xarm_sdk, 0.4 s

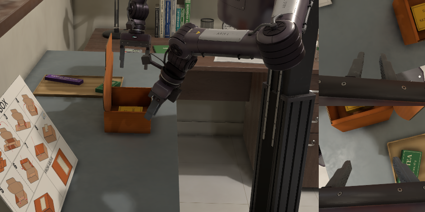R 325 -379 121, 17 30 -94, 87 -50 0, 82. L 418 83 131, 32 -29 -90, -67 -74 0, 30. Base. Camera 887 1387 739, -33 -86 -39, -94 35 2
right.set_servo_cartesian([324.9, -379.1, 120.8, -179.9, -19.9, 59.9])
right.set_gripper_position(633)
left.set_servo_cartesian([417.7, 83.4, 130.6, 180.0, -25.8, -42.3])
left.set_gripper_position(233)
base.move(0.0, 0.0, 0.0)

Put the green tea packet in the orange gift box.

right.set_servo_cartesian([359.8, -447.8, 113.9, -179.9, -20.1, 52.5])
left.set_servo_cartesian([418.2, 83.5, 130.5, 180.0, -25.8, -42.3])
base.move(0.0, 0.1, 0.0)
